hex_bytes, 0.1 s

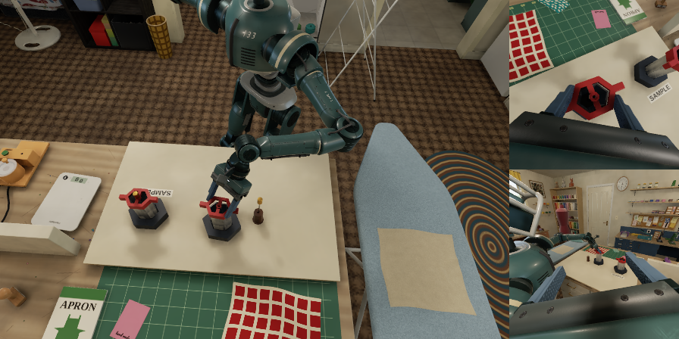R -343 464 1056, 42 12 -90, -87 -24 -43, 110. L -92 793 387, -40 82 -42, -72 0 69, 71. Base. Camera 980, 1 84 55, 100 -2 0

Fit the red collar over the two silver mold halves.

8008008008008008000007E1802833800800800700800800800
